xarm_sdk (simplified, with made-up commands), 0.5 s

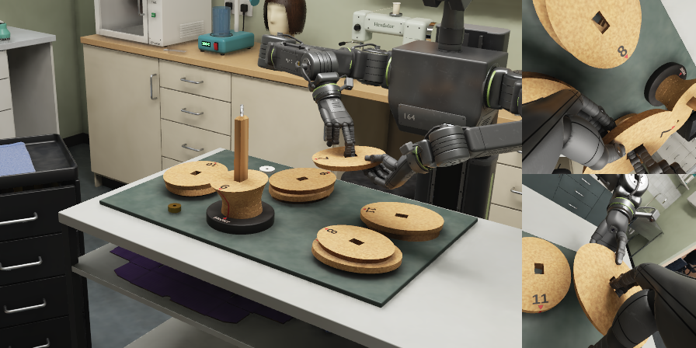R 542 -39 1047, 2 3 -100, 52 85 3, 81, tips 13 -14 102, 18 85 106, 4 79 106, -8 33 56, -18 33 50. L 576 52 1041, -18 -98 5, -6 6 100, 9, tips 14 -26 104, 18 -48 106, 3 -47 105, -10 -44 103, -23 -43 92. Base. Camera 1923 733 1591, -76 -54 -36, -59 81 2
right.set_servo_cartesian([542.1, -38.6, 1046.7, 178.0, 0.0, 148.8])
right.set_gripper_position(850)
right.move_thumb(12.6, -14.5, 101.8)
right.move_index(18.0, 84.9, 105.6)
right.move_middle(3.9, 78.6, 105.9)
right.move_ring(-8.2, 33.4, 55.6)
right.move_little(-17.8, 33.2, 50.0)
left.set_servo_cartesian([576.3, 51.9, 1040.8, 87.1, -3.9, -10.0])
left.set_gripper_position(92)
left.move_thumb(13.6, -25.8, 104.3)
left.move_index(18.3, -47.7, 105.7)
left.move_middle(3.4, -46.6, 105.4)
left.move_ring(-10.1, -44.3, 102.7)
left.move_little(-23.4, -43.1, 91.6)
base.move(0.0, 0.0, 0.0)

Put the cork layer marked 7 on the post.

right.set_servo_cartesian([541.8, -40.0, 1046.9, 178.1, 0.0, 148.3])
right.move_thumb(12.6, -10.9, 103.0)
right.move_index(21.3, 91.5, 103.5)
right.move_middle(5.6, 92.8, 104.9)
right.move_ring(-8.1, 33.7, 55.6)
right.move_little(-17.6, 33.2, 50.0)
left.set_servo_cartesian([576.9, 53.9, 1040.7, 87.0, -3.9, -9.9])
left.set_gripper_position(0)
left.move_thumb(13.9, -39.8, 100.0)
left.move_index(17.4, -38.7, 102.4)
left.move_middle(3.9, -43.7, 103.4)
left.move_ring(-9.8, -41.9, 101.8)
left.move_little(-23.0, -43.5, 91.2)
